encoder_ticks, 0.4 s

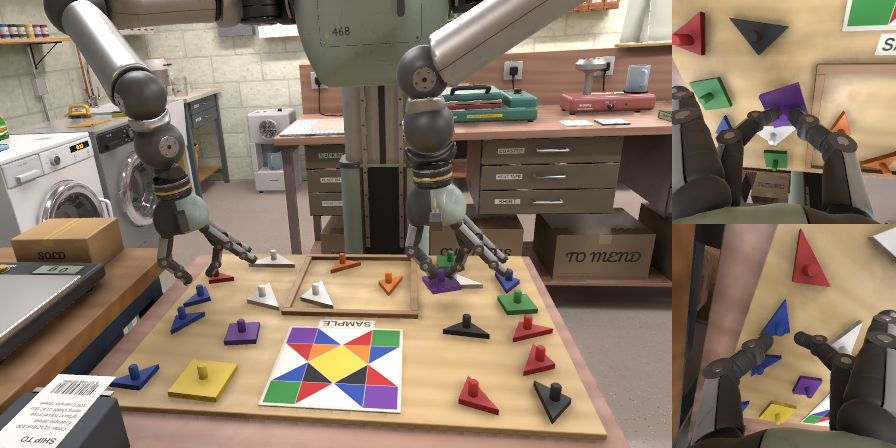R joints 91 55 -122 110 -59 -4 20, 428 -285 864, -5 8 -99, -53 84 10, 22, tips 0 -21 145, 23 96 135, 0 19 146, -23 96 135. L joints 94 24 -122 114 -66 -9 -96, 414 138 876, 0 10 -100, -6 -99 -10, 9, tips 0 14 145, 23 -96 135, 0 -13 147, -23 -96 135. Torso joints 811. Base. Camera 1147 122 1243, -91 -19 -36, -18 98 -6
3088,2672,661,3305,1382,2000,2277,22,0,-21,145,23,96,135,0,19,146,-23,96,135,3113,2317,655,3342,1300,1941,960,9,0,14,145,23,-96,135,0,-13,147,-23,-96,135,811,0,0,2048

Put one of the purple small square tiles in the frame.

3088,2672,661,3306,1381,1999,2278,23,0,-21,145,23,100,132,0,19,146,-23,100,132,3101,2186,673,3273,1297,1957,842,0,0,11,144,23,-99,132,0,-8,145,-23,-99,132,811,0,0,2048
